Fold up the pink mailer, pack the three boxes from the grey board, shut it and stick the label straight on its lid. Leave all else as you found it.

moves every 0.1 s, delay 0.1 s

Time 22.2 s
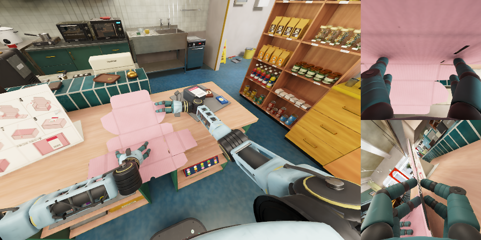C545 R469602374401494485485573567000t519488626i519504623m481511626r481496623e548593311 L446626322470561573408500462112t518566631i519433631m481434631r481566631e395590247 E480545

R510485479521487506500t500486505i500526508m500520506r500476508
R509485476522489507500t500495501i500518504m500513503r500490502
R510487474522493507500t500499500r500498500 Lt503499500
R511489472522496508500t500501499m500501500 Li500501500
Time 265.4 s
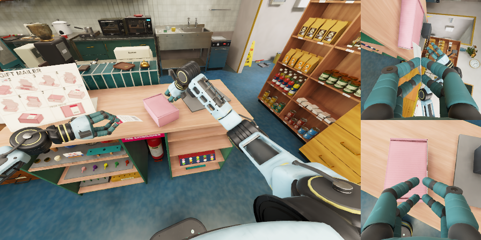C545 R489594386467582547581499558004t518490632i519510631m481510631r481490631e557586314 L434588336570529566514405527000t519505631i519494630m481495630r481507630e379572224 E480545

hold
R501499499500501500500
L502499499
hold
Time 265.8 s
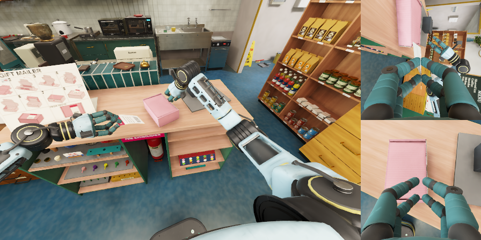C545 R489594387467582547582500557004t518490632i519510631m481510631r481490631e557586314 L436588335572531562524405520000t519505631i519494630m481495630r481507630e379573226 E480545

hold
L501499499
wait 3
R501500497 B502500499
R501500495 B504500499
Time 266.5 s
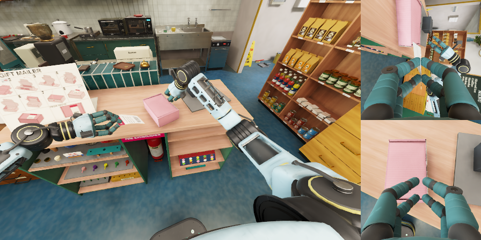C545 R489594387467582547583500557004t518490632i519510631m481510631r481490631e557586315 L436588335572531562524405520000t519505631i519494630m481495630r481507630e379572226 E480545

R501500494500499500500 B505501498
R501500493 B506501498
R501499490 B508500497
R501499489 B509500497
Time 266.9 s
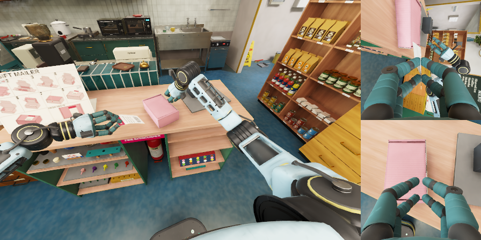C545 R489594385467582547582500557004t518490632i519510631m481510631r481490631e557586314 L436588336572531562524405520000t519505631i519494630m481495630r481507630e379573226 E480545

R502500488500499500500 B510501497
R501500486 B511501497
R500499484500499500500 B512501496
R501499483500499500500e507503497 B512501495
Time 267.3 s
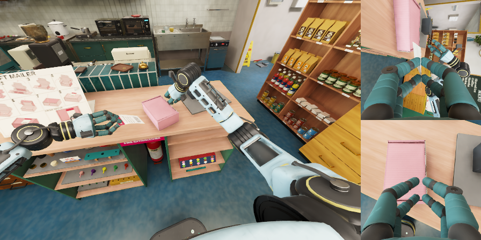C545 R490594380467582547582500558004t518490632i519510631m481510631r481490631e559588313 L436588336572531562524405520000t519505631i519494630m481495630r481507630e379573227 E480545

R501500482500498500500 B513501495
R502499481 B514501495
R501500481 B515501495
R501500480499498500500 B516501495
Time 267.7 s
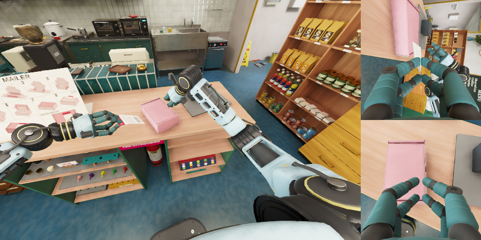C545 R490594376466581547581500559004t518490632i519510631m481510631r481490631e561590312 L436588336572531562524405520000t519505631i519494630m481495630r481507630e379573226 E480545

R501500479 B517501494
R502499479 B517502494
R502500478500498500500 B516502494
R502499478 B516501494
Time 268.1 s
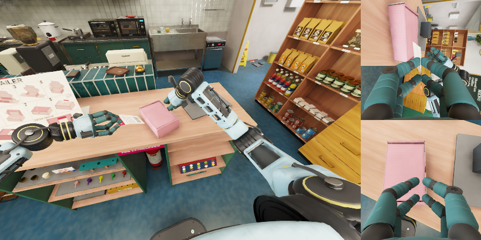C545 R490594368465582546580500560004t518490632i519510631m481510631r481490631e563592310 L436588335572531562524405520000t519505631i519494630m481495630r481507630e379573226 E480545

R502499477500498500500 B516501494
R503500478 B516501495
R502500479 B516501495
R502500479500499500500 B516501495
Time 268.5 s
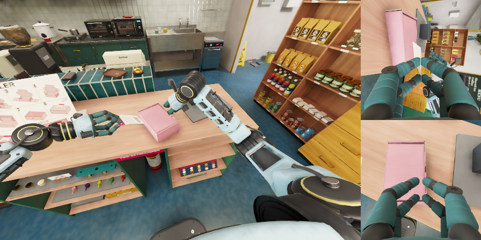C545 R490594362464582546579500562004t518490632i519510631m481510631r481490631e565594308 L436588336572531562524405520000t519505631i519494630m481495630r481507630e379573226 E480545

R502499480500498500500 B515501495
R502499481 B514501495
R503499481499498500500 B514501495
R502499482 B513501495
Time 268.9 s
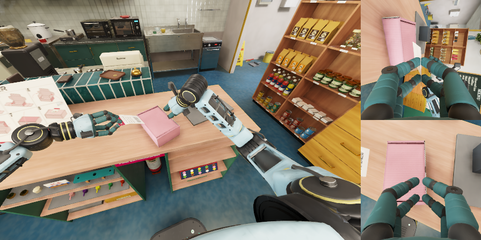C545 R491594356464581545578500563004t518490632i519510631m481510631r481490631e567596307 L436588335572531562524405520000t519505631i519494630m481495630r481507630e379573226 E480545

R502500484 B512501496
R502500485500499500500 B511501496
R502499486e505500499 B510501497
R502499487500499500500 B508501497
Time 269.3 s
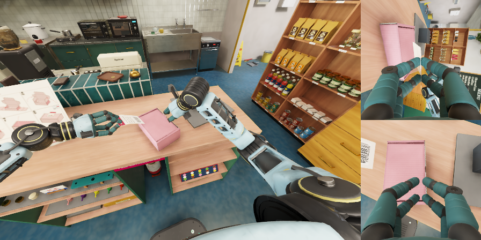C545 R491594351463582544577500564004t518490632i519510631m481510631r481490631e568597306 L436588335572531562524405520000t519505631i519494630m481495630r481507630e379573226 E480545

R502499489 B507501497
R502500490 B506500498
R502500492500499500500 B505500499
B503500499
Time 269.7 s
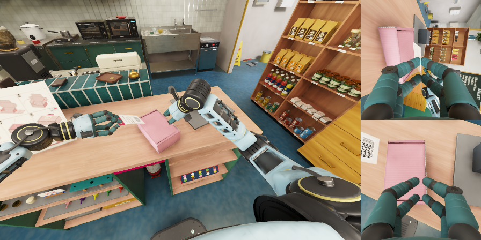C545 R492594348463582544577500564004t518490632i519510631m481510631r481490631e569597305 L436588335572531562524405520000t519505631i519494630m481495630r481507630e379573226 E480545

R501500496 B502500499
hold
hold
hold
